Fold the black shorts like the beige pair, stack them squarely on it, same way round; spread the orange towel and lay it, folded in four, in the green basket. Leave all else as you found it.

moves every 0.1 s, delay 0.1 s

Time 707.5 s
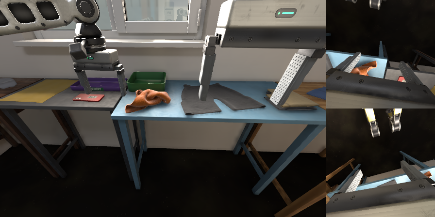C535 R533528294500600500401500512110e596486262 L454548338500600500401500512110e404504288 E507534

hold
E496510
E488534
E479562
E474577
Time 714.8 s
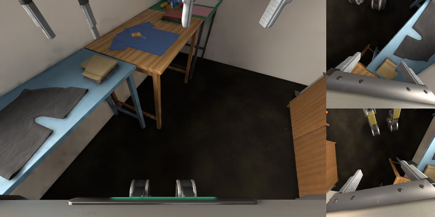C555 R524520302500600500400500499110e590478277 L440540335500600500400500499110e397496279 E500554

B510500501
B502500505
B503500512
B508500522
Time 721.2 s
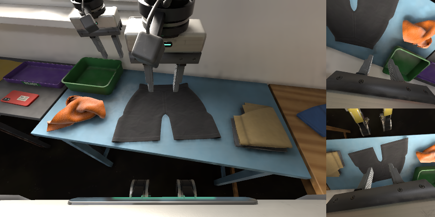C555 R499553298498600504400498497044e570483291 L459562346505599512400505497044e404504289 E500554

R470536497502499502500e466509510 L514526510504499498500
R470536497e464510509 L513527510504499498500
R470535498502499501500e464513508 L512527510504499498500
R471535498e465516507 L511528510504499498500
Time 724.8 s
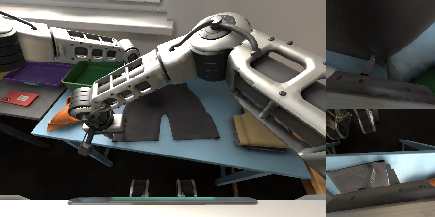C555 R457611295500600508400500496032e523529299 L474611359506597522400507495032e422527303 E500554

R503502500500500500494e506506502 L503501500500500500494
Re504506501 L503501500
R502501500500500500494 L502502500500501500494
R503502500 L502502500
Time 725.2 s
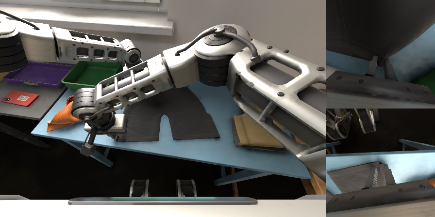C555 R458611295500600508400500496020e525533300 L475611359506597523400507495020e423527303 E500554

R502502500500500500495 L501502500500500500495
hold
R500502500500500500497 L500502500499500500497
hold
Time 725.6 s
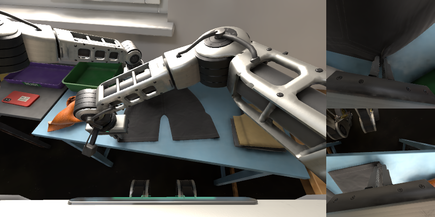C555 R459612295500600508400500496010e526533301 L475611359506597523400507495009e424528303 E500554

R500501500500500500497
hold
R502497500500500501500 L501499501501500501500
R504491500500500502500 L501496501
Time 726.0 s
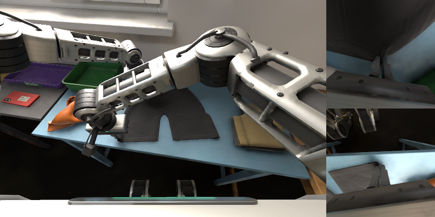C555 R458612295500600508400500496004e526533300 L475611359506597522400507495008e424528303 E500554

R506486500500500503500 L503493500
R506484500500500503500 L503490500501500501500
R508483500499500503500 L504489500
R510482500499500504500 L505489501501500502500
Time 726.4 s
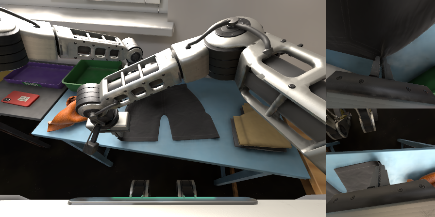C555 R461606295496600508400496496003e532529303 L477608359505597523400506495008e424525303 E500554

R513480501500500504500 L507489501
R515480501500500504500 L509489500501500501500
R517480501500500504500 L510489500501500501500
R520480501500500505500 L512489501501500502500
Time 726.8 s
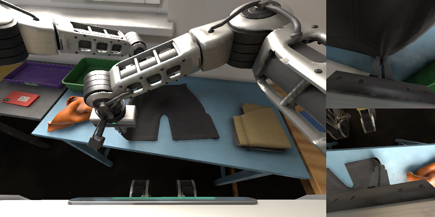C555 R466598295490599508401491496003e539525305 L479604359503597524400504495008e426524303 E500554

R524480501499500505500 L513489501501500502500
R527481501499500505500 L515489501501500502500
R530483501500500505500 L515490501
R532484501500500505500 L517491501501500501500
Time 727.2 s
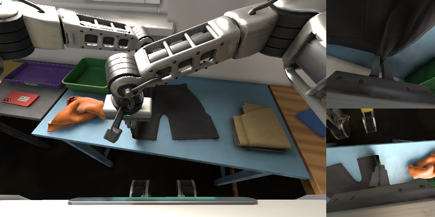C555 R476590296483598507402483496003e554520307 L485599360500597526400501496008e431521304 E500554

R535486502499500505500 L519493501502500502500
R537489502499500505500 L520494501502500502500
R538493501500500505500 L521495500501500502500
R539495501500500505500 L521496501501500502500
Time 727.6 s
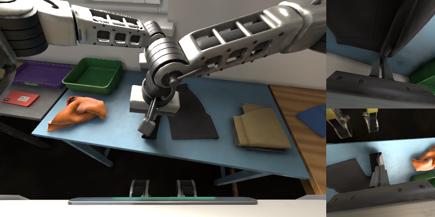C555 R491584296475597507403475496003e574518304 L492596360498596528400499496008e438520305 E500554

R540498502500500505500 L522499501501500502500e525499500
R540501502499500506500 L522501501502500502500
R539505501499500505500 L521502501
R538507501500500505500 L520503500501500501500
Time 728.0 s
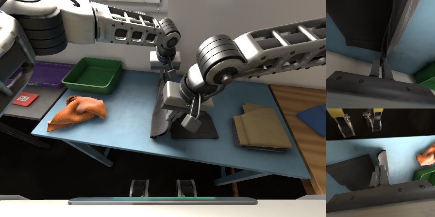C555 R507582297467594507406467496003e597520294 L502595361495595529400496495008e448520306 E500554

R536510502500500505500 L519505500501500502500
R534513502500500505500 L518506501502500502500
R531515502500500505500 L517508501502500502500
R529516501499500505500 L515508501
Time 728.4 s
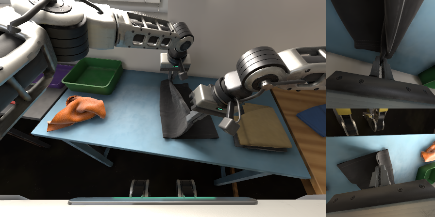C555 R523586298460591506409460496003e615526279 L510597361493595531400494495008e457523305 E500554

R526518501499500505500 L514509500501501501500
R523519501500500504500 L512510501501501502500
R520518501500500504500 L510510501501500502500
R517518501500500504500 L509510500
